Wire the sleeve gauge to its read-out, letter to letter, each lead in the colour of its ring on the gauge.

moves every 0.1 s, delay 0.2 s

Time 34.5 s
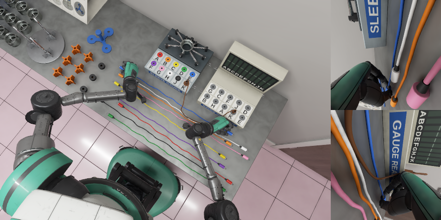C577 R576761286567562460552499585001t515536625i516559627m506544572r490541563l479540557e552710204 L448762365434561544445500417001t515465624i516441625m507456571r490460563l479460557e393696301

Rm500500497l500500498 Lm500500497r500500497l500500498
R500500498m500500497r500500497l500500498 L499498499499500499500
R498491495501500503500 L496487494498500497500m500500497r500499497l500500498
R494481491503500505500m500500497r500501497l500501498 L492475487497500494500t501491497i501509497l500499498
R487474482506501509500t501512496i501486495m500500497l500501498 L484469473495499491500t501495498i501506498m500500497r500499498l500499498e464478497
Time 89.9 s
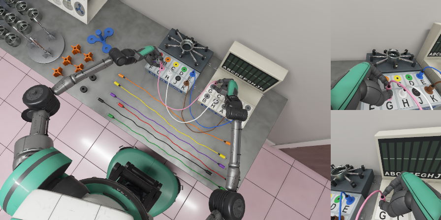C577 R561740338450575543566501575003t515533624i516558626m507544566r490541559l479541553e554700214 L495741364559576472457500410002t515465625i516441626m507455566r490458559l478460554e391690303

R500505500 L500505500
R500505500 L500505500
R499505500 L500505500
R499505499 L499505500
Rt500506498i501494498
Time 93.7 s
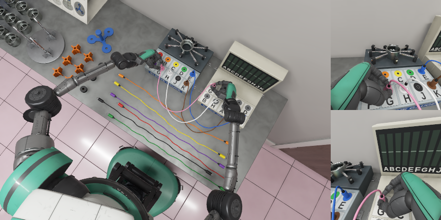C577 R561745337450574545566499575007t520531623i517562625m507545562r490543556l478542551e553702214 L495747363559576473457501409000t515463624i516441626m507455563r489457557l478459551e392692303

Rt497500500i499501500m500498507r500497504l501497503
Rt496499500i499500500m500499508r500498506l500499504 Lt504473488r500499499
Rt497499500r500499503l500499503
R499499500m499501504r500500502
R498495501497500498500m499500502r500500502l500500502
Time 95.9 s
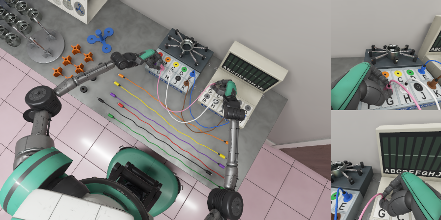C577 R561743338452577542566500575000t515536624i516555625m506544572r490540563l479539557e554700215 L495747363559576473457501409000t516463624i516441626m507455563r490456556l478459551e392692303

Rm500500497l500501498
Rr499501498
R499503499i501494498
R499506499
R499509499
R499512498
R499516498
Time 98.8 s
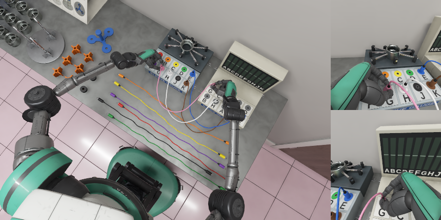C577 R560742337452577541566500575000t516536623i516558626m506544569r490541561l478540556e554700214 L495746363559576473457501410004t517466625i516438627m507455563r490456556l478459551e391691303

Rt500499500i499504500m500500501r500500501l500500501 Lt499503500i500498499m500501507r500501505l501502505
Rt500499500m500500502r500500502l500500502 Lt499501500i500500499m500501504r500502507l501501504
Rt500498501m500499503 Li500501500m499501507l502502504
Rt500497501m500499503r500500502 Lt499500500m499500505r500501502l501501503
Ri500501500m500500502r500500502l501500501 Lm500500505r500500502
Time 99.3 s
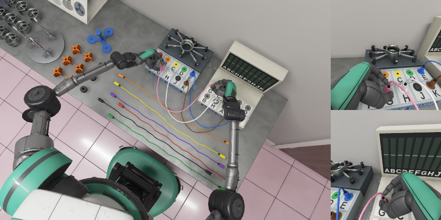C577 R560742337452577541566500575005t515533623i515562625m506544570r490541562l478540556e554700214 L495746363559576473457501410009t516470624i515435625m507457568r490458561l478461555e391691303

Rm500500502 Lr500500502l500500502
hold
Rr500499501l500499501 Ll500500501
Lr500501501l500499501
hold
Rl501500501 L500499499
hold
L500499500
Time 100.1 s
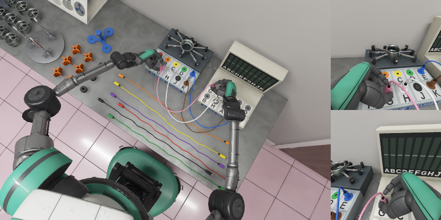C577 R560742337452577541566500575008t515530624i515564625m506543574r490540566l478539559e554700214 L495746363559576473457500410008t515470624i515436625m507457574r490460566l478461559e391691303

hold
hold
R503487496 L496489501
R506474490499500499500 L492478501501500501500
R509462482495500493500 L487467500504501507500
R508460474491499488500 L484464497507502514500
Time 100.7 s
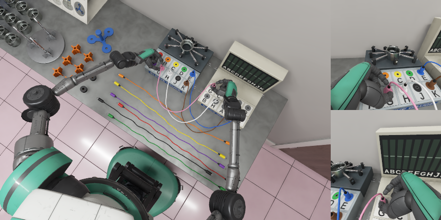C577 R561739336452578541566500575008t515530624i515564625m506543574r490540566l479539560e555700214 L494743363559576473458501409008t515470624i515436625m507457574r490460566l478461559e391691303

R507461467488499484500 L479462495510501518500
R505467461487498484500 L475466492510501519500
R503475456487498484500 L472471488510501518500
R502481453487498484500e517481475 L470475484510502518500
R501487451487498484500 L468482480510502519500
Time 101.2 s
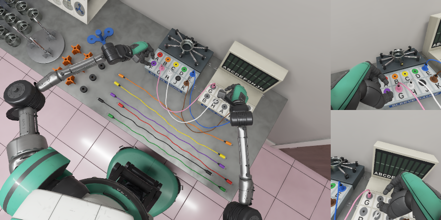C577 R565721320472592527565498576008t515530624i515564625m506543574r490540566l479539560e565692205 L483726361536592484456502410008t515470624i515436625m507457574r490460566l478461559e382680304

R500491450487498484500 L467487478510502519500
R499498449486498484500 L467494476509502519500
R498502450486498484500 L467499475509502519500
R497507450486498484500 L468506474509502519500
R496511450486499484500 L469511474510501519500
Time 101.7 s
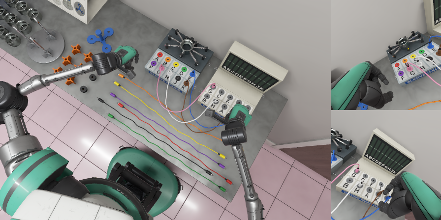C577 R567717294499600506562496579008t515530624i515564625m506543574r490540566l479539560e571685191 L466719352505600501452504412008t515470624i515436625m507457574r490460566l478461559e372672301

R496515450487499484500 L470516474509501519500
R496518452487498484500 L472520474509502519500
R496523453486498483500 L474524475509502519500
R496527455486498483500e499500486 L476528477510501518500e501506500
R496532459486499484500 L480533480510501518500
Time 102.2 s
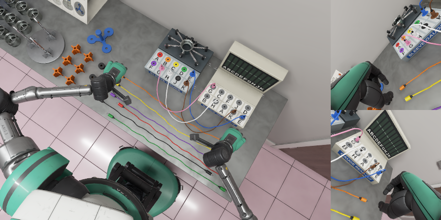C577 R566723269528595485559496581008t515530624i515564625m506543574r490540566l479539560e573682178 L449725339474595519449503414008t515470624i515436625m507457574r490460566l478461559e365671296

R496536464487499484500 L483535483510501518500
R496540471487499484500 L488537486509501519500
R496540478487498484500 L492536490509501519500
R497536487487498484500 L497532493510501518500
R497529494488499485500 L499526496509501517500
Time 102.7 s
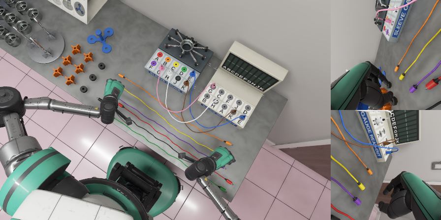C577 R566740250554577466556498583008t515530624i515564625m506543574r490540566l479539560e572686174 L439742331446577535447501415008t515470624i515436625m507457574r490460566l478461559e369677298

R498517498493499490500 L501515498506501511500
hold
hold
R500500500500500500500
R500500500
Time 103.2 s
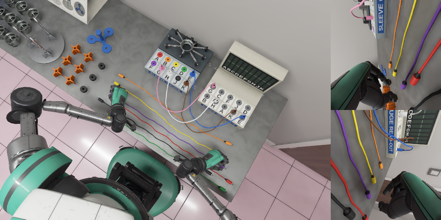C577 R565749247567561458554499584008t515530624i515564625m506543574r490540566l479539560e568694180 L438750330433561543445500416008t515470624i515436625m507457574r490460566l478461559e379687300

R500502500 L500502500
R501512500499501501500e499502504 L500513500
R501523500e497505506 L499524499500500501500
R501525500 L499525499
R500520500 L500520500
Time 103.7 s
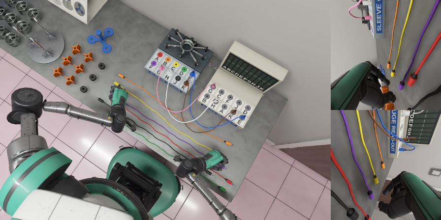C577 R565753247566561457555500584008t515530624i515564625m506543574r490540566l479539560e568695181 L438753329434561543445499416008t515470624i515436625m507457574r490460566l478461559e379688300

R500514500 L500514499
R500509500 L500509499
R500505500 L500505500
R500503500
L500501500
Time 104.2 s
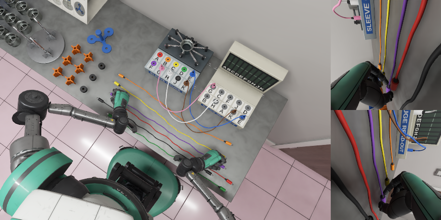C577 R566761247566561457555500584008t515530624i515564625m506543574r490540566l479539560e566698182 L438762329433560543445499416008t515470624i515436625m507457574r490460566l478461559e382692299

L500501500
Rt500502500i500497500 Lt500498500i500503500
Rt501504500i501495500 Lt501496500i501505500
hold
Rt501504500i501494500 Lt501496500i501506500
Rt500504500i501493499 Lt500496500i501507499
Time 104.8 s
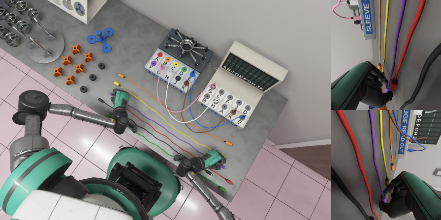C577 R566761247566561457555499584005t515532624i515562626m506543574r490540566l479539560e566698183 L438762329433560543445500416005t515468624i515437626m507457574r490460566l478461559e382692299

Rt500504500i501492499 Lt500496500i501508499
Rt500501500i501494499 Lt500499499i501506498
Rt501505498i502490497m500500499r500500499l500500499 Lt501495498i502509497m500500499r500500499l501500499
Rt501509496i502486495m500500497r500500497l500500497 Lt501490496i502513495m500500497r500500497l501500497
Rt502511496i503485495 Lt501488497i502513496
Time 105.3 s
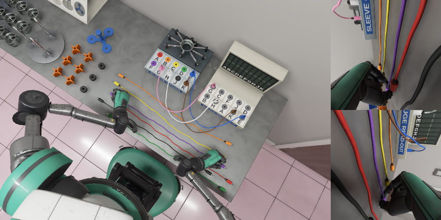C577 R566761247566561457555499584002t515534625i515561627m506543574r490540566l479539560e566698183 L438762330433560544445500416002t515466624i515440626m507457574r490460566l478461559e382692299

Rt501511497m500500497r500500497 Lt501489497m500500497r500500497
Rm500500497r500500497l501501498 Lm500500497r500500497l501499498
Rm500500497l501501498 Lm500500497l501499498
Rm500500497r500500497l501501498 Lm500500497r500500497l500499498
Rm500500497r500501497l500500498
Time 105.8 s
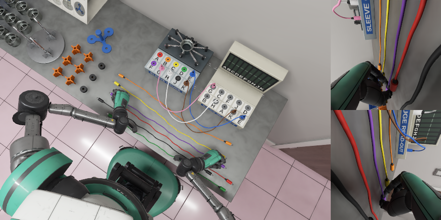C577 R566761247566561457555499584001t515536624i516560626m507543570r490540562l479540556e566698183 L438762330433560544445500416001t515465624i516441626m507456570r490460562l479460555e382692299

R499500499500501501500 L499499500499500499500m500500497r500499497l500500498
R500489500502501504500m500500497r500501497l500500498 L499489500497500497500e493489502
R501474502505501507500 L500476501496500493500m500500497r500499497l500499498
R503459507508501511500m500500497r500501498l500501498 L503463505494499488500t501490497i502511496m500500497r500499498
R503453512510501514500t501507498i500490497m500501498 L505457507491498484500t501494498i501508497m500499498l500499499
R505451519512501516500t501504499i500493498m500501499r499502500 L508455510490498483500t501496498i501506498m500499500r500498500
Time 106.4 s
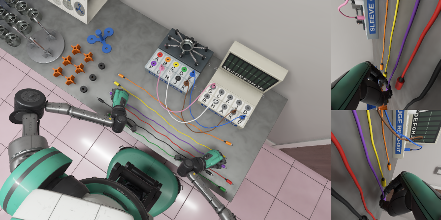C577 R566756248563566459556499583001t515535624i517559626m507544565r490541557l479540553e568695180 L438758330436565542445500416001t515465624i516441626m507456565r490459558l479459552e379688300

R507454525512501516500t501506498m500501501r500501501l500500501 L512456513490499483500t501495499m500500502r500499501l501500501
R509458531512502516500t501506498m500500502r500500502e508479499 L515459517490499483500i501505499l501501502
R510462534512502516500m500500503l501499502 L518462519490499483500m499500502r500500502
R510466538512501516500 L521465521490499482500
R510471540512501516500 L523468523490499482500
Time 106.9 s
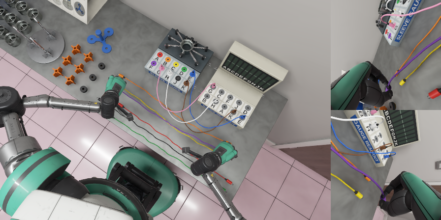C577 R568734258542587473558498582002t515534624i516559626m507545564r490542557l478541552e572684175 L444737335457586528448501415002t515466624i516441626m507456565r490458558l479459552e368676298

R511475542513501516500 L524472525491498482500i501507498m500500501
R512479544513502516500t501507498 L526476526491498483500e508493507
R512483546513502515500t501508498i501491497m500500499l500501500 L529480527490499482500
R512488547512501515500t501510497i501490496m500500498r500501499l500501499 L530485529490499482500
R513493547513501515500t501511497i502489496m500500497r500501498 L530492530490499482500t501493498i501508498m500500499
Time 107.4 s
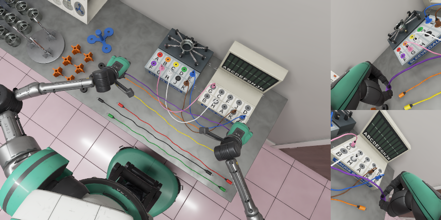C577 R572720280514599492560498580002t515534624i516559626m507545567r490542559l479540553e573681181 L457722346486598511451502413002t515466625i516441626m506456566r490458559l479459553e369671299

R513498548513501516500t502512496i502488496l500501498 L531498530491498482500t501492497i501509497r499500499l500500499
R512505547513502516500t502513496 L530506529491498482500t501490497i501510497m500500498r499500498l500499498
R512512546513502515500e491509527 L529514528491498482500t501489496i501511496m500499498
R512522543513502515500t501512496m500500499r499501499 L525524526491499483500t502488496i502511496m500499498r500499498
R511530538512501515500 L521532522491499483500
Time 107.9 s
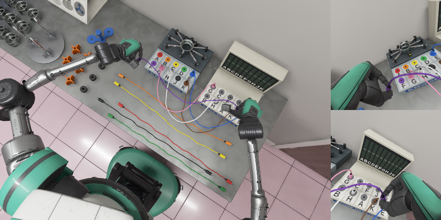C577 R577717305486598513563499578002t515535624i516558626m507545564r490543557l478542551e571685195 L474718360517598493454502411002t515466624i516441626m506456566r490458558l479459553e378673304

R508538528512501515500 L514538515490498482500m500500499l500500499
R506540519513502515500 L508539509490498482500t501489496m500500499
R504538508513502515500 L503535505491498482500
R503531502512502514500 L500528502492499484500
R502520499507501509500 L498517501494499490500
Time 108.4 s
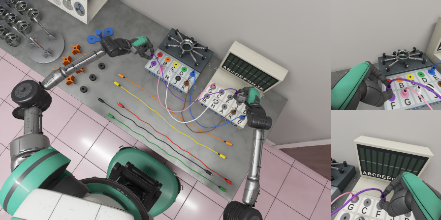C577 R580731324460585534565500576002t515535624i516559626m507545563r490543556l478542551e564693205 L485733370546586478456500410002t516465624i516441626m506455563r490457556l478458551e387683305

Rt502510497i502488496 Lt501492498i501508498r500500499
Rt502509498i502490497 L500500500500499499500t501495499i500505499m500501501r500500501l500500501
R499501499500501500500t501506499i501493498 Lm500501502r500501502l501500502
Ri501494498m500500502r500499501l501499501 Lm500501503l501501502
R500500500500500500500m500500503r500499502l501499502 L499500499r500501502l501501502
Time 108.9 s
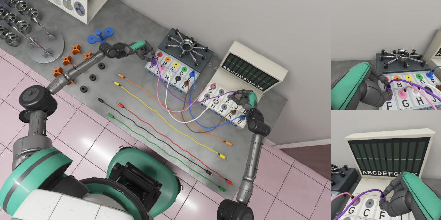C577 R581739325450575543566501575002t515535624i516559626m507545563r490543556l478542551e561698205 L485740371559576472458500409002t515465624i516441626m506455563r490457556l478459551e388690303

hold
hold
R499504500m500500501r500499501 L500504499501500498500
R499507500500499501500 L500507498502501497500
R499508500 L500509498
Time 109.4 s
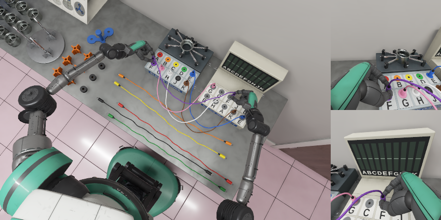C577 R581739325450575543566501575002t515534625i516559626m507545566r490542558l479541553e561698205 L485740371559576472458500409002t515466624i516441626m506456566r490458559l479460553e388690303

R500506500 L500506499
R500506500 L500505499
R500505500 L500505499
R500505499 L500505500
R500504499 L500505500
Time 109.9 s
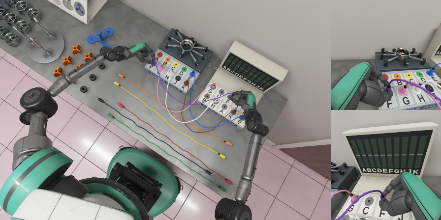C577 R581743325449574543565501576002t515534625i516559626m507545566r490541559l479541553e559699206 L485744370561575473457503410002t515466624i516441626m506456566r490458559l479460554e388692302

Lt500493498i501507498
R500503500t501508497i501493498 L500504499i501508497r500500499
Rt501509497i501492498r500501500 Lt500491498i502509497m500500499r500499498l500499499
Rt501510497i501491498m500500498r500501499l500500499 Lt500490497i502510497m500499498l500499498
Rt500511497i501489497r500501498 Lt500489496i502511496r500499498
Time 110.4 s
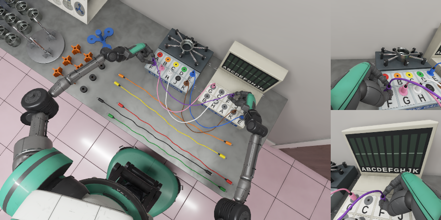C577 R581744324449574543565501576002t516535624i516559626m507545566r490541559l479541553e559700206 L485744370561574473457503410002t516465624i516441626m506456566r490458559l479460554e388693301

Rt501514495i502485495 Lt500486495i502515495
R498504500t502523491i504476490 L499504500t501478491i504523490
R498506500t503528488i506472487l500501499 L499506499t502473488i505527487m500500499
R498510500i505471486m500500499 L499510499
R498513499r500501499 L499514498e502502499
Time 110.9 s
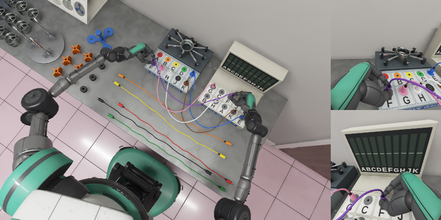C577 R581744325449574543565501576001t516536624i516559626m507545564r490542557l478541552e559700206 L485745370561574474457503410001t516465624i516442626m506455564r490457557l478459552e388693301

R498516499499500500500 L499516499t501474489i505527487m500500499r500500499
R499518498 L499518498
R499517499 L499518498
R499514500
Lt500475489i504528486l500499499
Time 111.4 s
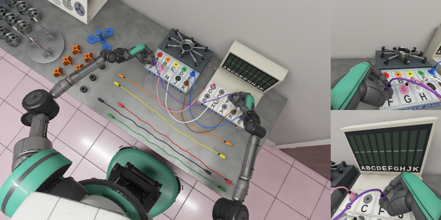C577 R581746324449574545566500575000t517536624i517558626m507545564r490543556l478542551e558701207 L485747370562574474458504410000t517464623i517441626m506455563r490457556l478459551e389694301

Ri505470485m500501499
R498512499t500525490i504472487 L499512499t500477490i504527487
R498505499t500522491i504475489 L499506498t499480492i503523490
R498499499t500519492i504477490 L499499498t499482493i503521491
R499497499t500518493i503479491 L499497499t499484494i503520492
R499497499t502517494i504480492 L499497499t500485495i502519493
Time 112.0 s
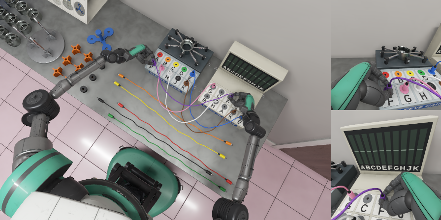C577 R580746324449574544566500575001t516536624i516559626m507546563r490543556l478542551e558701206 L485747370562574474458504410001t517464623i516441626m506455563r490457556l478458551e388693301

Rt502516495i503481493 L499496499t500488496i500516494
Rt502512496i503486495 Lt500493498i501510497
Rt500504499i500495499 L498498499t501498499i501504499
Rt500499500i500501500 Lt501500500i501500500
Rt500499500 Lt501501500i501499500
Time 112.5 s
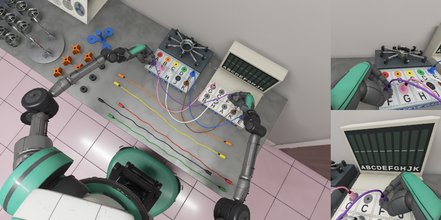C577 R580746325449574543566501575002t515535624i516559626m507546563r490543556l478542551e559700206 L485746370561575473457502410002t516465624i516441626m506455563r490457556l478458551e388693301

Rt500498499i499501499 Lt501502500i501499499
Rt500498499i499501499 Lt500503500i500499499
Rt500496500i499504499m500500502r500499501l500499501 Lt500503500i500498499
Rm500498506r500500503l500500503
Ri500502500m499499504r500499504l500499504 Li500499500
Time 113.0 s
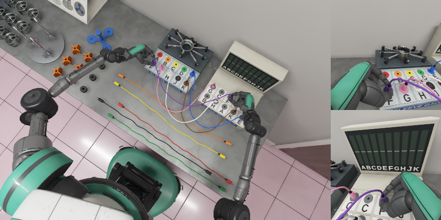C577 R580745324449574543566501576005t515533624i515562626m507546563r490543556l478542551e559700206 L485746370561575473457502410005t517467624i517437626m506455563r490457556l478458551e388692301

Rm499499507r500499503 Lt499501500i499500500m500501505r500502503l500501501
Ri500499500m499501504r500497504l501497504 Lm500501506r500502506l501502505
Rm500501504r500498504l501498503 Lt499501500m500500506r500501505l501503505
Rm500500502l501499503 Lm500502505r500501503l501502506
R500497499m500500502r500500502 L500498500m500502504r500500502l500500503
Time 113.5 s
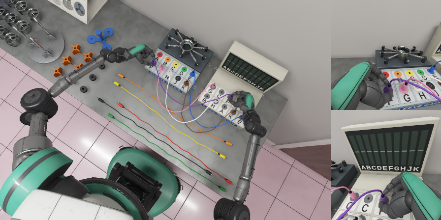C577 R580745324449574543566501576009t515530624i515565626m506544570r490541561l478540556e559700206 L485746369561575473457503410008t516469624i516436625m506456566r490459559l478459552e388692301

R502488496i500499500r500500502l501500502 L496490501m500501504r500500502l500500503
R505477492499500499500m500500502r500500502 L492479501501500501500r500500502
R504466485496499494500l500500501e518484482 L487469500504500507500i499500500r500500502
R502461479491499489500 L484464497507501513500m500499501r500500502l500500501
R498462472489499485500 L479463494509501516500r500500502
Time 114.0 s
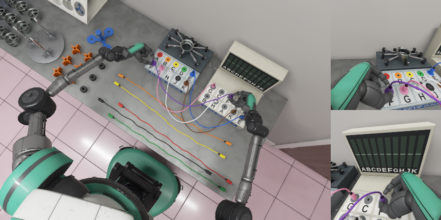C577 R581741323449575543566501575009t515530624i515564626m506544573r490540565l479539560e560699204 L483742370561575474457503410007t516469624i516436625m507457573r490459563l478461558e386691301

R494466468488499485500 L476467490509501517500
R490472463488498485500 L473472486509501517500
R487478461488498485500 L472477482509501517500
R484485459488498485500 L470483478509501518500
R482489458488498485500 L470488476509502518500
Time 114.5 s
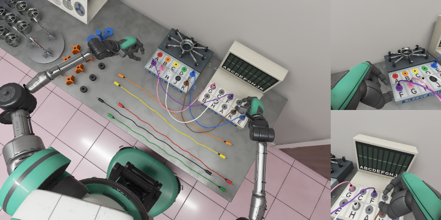C577 R581724308469591528565499576009t515530624i515564626m506544574r490540566l478539560e570689191 L472726367539591485455504411008t516469624i515436625m507457574r490460566l478461559e374677301

R481494457487498485500 L470493474508502517500
R480498457487499485500 L470498473508502517500
R479502458487499485500 L470504472508501518500
R478506459487498485500 L471508471509501518500
R478510459487498485500e501494488 L472511471509502518500
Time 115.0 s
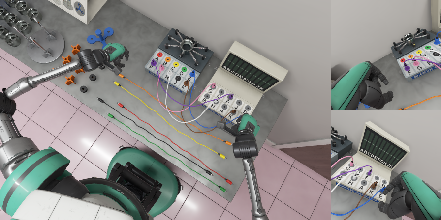C577 R573719286495600508563497578009t515530624i515564626m506544574r490540566l478539560e573683178 L455720355510600501452505412008t516469624i515436625m507457574r490460566l478461559e363669295

R477512460487498485500e501496491 L473513471508502518500
R478514461488498485500 L474517471508501517500
R478518462487499485500 L476520472509501517500
R478522463487499485500 L477523473509501517500
R478524465487499485500 L478525474508501518500
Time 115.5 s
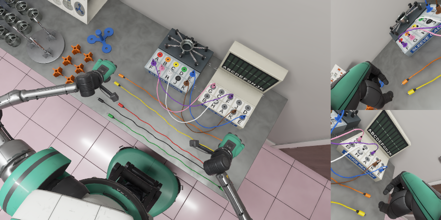C577 R563724264522597488560496580009t515530624i515564626m506544574r490540566l478539560e573681172 L440726341479596517449504414008t516469624i515436625m507457574r490460566l478461559e356666288

R479528466487499485500 L480528476508501518500
R481530470488499485500 L483529478509501517500
R486526479491499488500 L488523483507500513500
R492519488493499492500 L493516489505500509500
R495515493494499494500 L496512493504500507500e508509506
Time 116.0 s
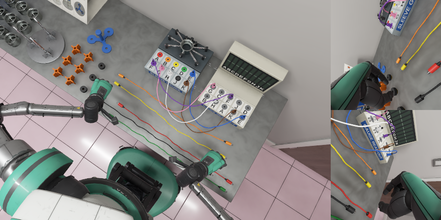C577 R554736246547583469558497582009t515530624i515564626m506544574r490540566l478539560e571689174 L428738329452582532447502415008t516469624i515436625m507457574r490460566l478461559e357670288

R492515495495499495500e502496520 L496513494503501507500
R491515495496499495500e510476537 L497512495503501507500
R488515499496498497500e511459557 L497512495503500507500
R493513497495499495500e505447568 L498510496504500507500
R504509494494501492500e497451562 L498509497504500507500
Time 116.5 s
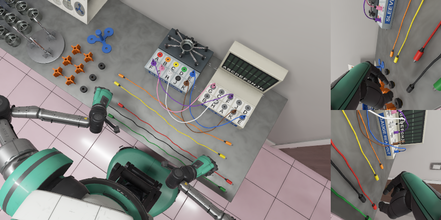C577 R550744241557573463556498583009t515530624i515564626m506544574r490540566l478539560e571689183 L425745325442572538446501416008t516469624i515436625m507457574r490460566l478461559e361676291

R507507494494502491500e492471544 L498509496504500507500
R502508496495502494500e490492528 L499508496503500506500
Re493499515 L500504497502501504500
R499502499498500500500
L500500500
